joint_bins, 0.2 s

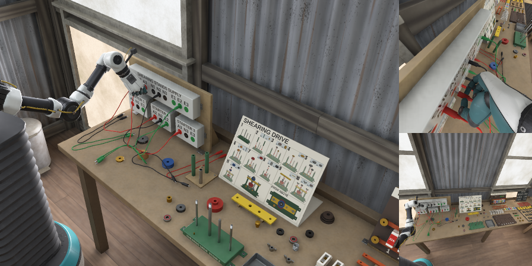R joints 50 11 73 -15 -102 97, 625 -385 223, 46 21 -86, -13 -94 -30, 2, tips 19 34 106, 19 57 108, 7 45 62, -10 43 56, -22 42 51. Torso joints 397. Base. Camera -724 -1572 1271, 68 43 -59, 53 -85 0

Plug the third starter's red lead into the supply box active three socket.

130 128 126 128 129 128 0 128 128 128 128 128 128 128 128 128 128 128 128 128 128 128 128 128 128 128
